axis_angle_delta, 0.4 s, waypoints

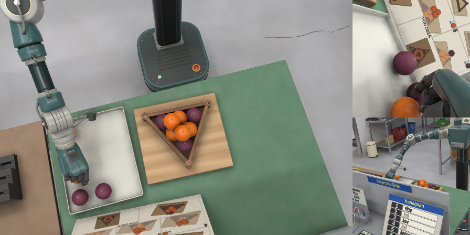R 656 -488 42, 29 -34 -90, 92 36 16, 40, tips 15 9 124, 14 84 125, 7 43 74, -10 40 66, -22 39 60. Base. Camera 813 -194 1100, -24 6 -97, 25 97 0

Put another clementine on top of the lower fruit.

position: 0.0 0.0 0.0; rotation: -0.38 -0.82 -0.43 0.1; gripper: 2.9; thumb: 0.0 0.9 0.0; index: 0.0 -0.9 0.0; middle: 0.0 0.0 0.0; ring: 0.0 0.0 0.0; little: 0.1 0.0 0.0
base: 0.0 0.0 0.0
